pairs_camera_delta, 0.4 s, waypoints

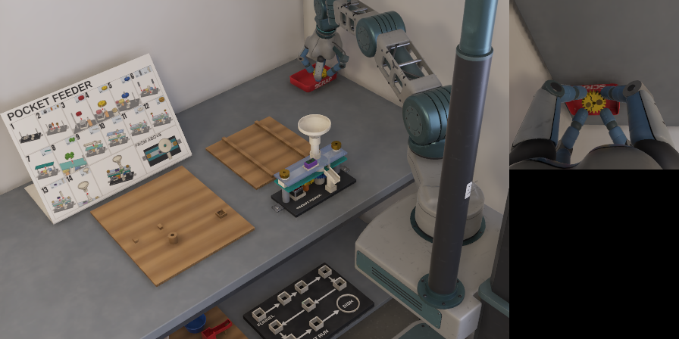R 201 -305 2099, -2 57 82, -97 -19 11, 39, tips 0 -30 156, 29 0 156, 0 28 156, -29 0 156. Base. Camera 1148, -8 -78 -62

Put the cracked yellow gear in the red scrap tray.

position x=+2 y=-3 z=+3 rotation rx=+0.4 ry=+0.0 rz=+0.0 grip=-15 thumb thumb_x=+0 thumb_y=+1 thumb_z=-1 index index_x=-3 index_y=+0 index_z=-1 middle middle_x=+1 middle_y=-3 middle_z=-1 ring ring_x=+3 ring_y=+0 ring_z=-1 | base forward=+0 left=+0 turn_left=+0.0
